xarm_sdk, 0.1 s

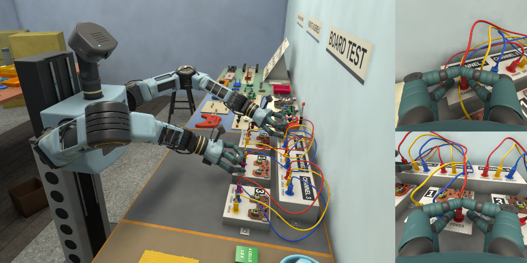R 579 -36 67, 91 15 -38, 16 -99 0, 0, tips 19 -4 109, 19 8 109, -19 18 129, -19 -19 131. L 720 186 91, 88 -34 -34, -36 -93 1, 0, tips 19 4 109, 19 -8 109, -19 -20 131, -19 20 131. Base. Camera 612 -814 539, -21 88 -43, 97 22 -1
right.set_servo_cartesian([578.6, -35.7, 67.5, 179.8, -67.5, 9.5])
right.set_gripper_position(0)
right.move_thumb(18.6, -4.2, 109.3)
right.move_index(18.6, 8.2, 109.1)
right.move_middle(-18.6, 17.8, 129.5)
right.move_ring(-18.6, -18.9, 131.0)
left.set_servo_cartesian([719.5, 185.9, 90.8, 177.8, -70.0, -18.8])
left.set_gripper_position(0)
left.move_thumb(18.6, 4.3, 109.3)
left.move_index(18.6, -8.0, 109.2)
left.move_middle(-18.6, -20.1, 131.1)
left.move_ring(-18.6, 19.7, 131.2)
base.move(0.0, 0.0, 0.0)

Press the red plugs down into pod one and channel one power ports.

right.set_servo_cartesian([578.5, -35.2, 66.8, 179.8, -67.5, 9.6])
right.move_thumb(18.6, -3.1, 107.6)
right.move_index(18.6, 5.2, 107.3)
right.move_middle(-18.6, 18.1, 130.9)
right.move_ring(-18.6, -18.8, 131.0)
left.set_servo_cartesian([719.8, 185.9, 90.4, 177.8, -70.0, -18.8])
left.move_thumb(18.6, 3.2, 107.9)
left.move_index(18.6, -5.5, 107.7)
left.move_middle(-18.6, -19.9, 130.7)
left.move_ring(-18.6, 19.6, 131.2)
base.move(0.1, 0.0, 0.0)
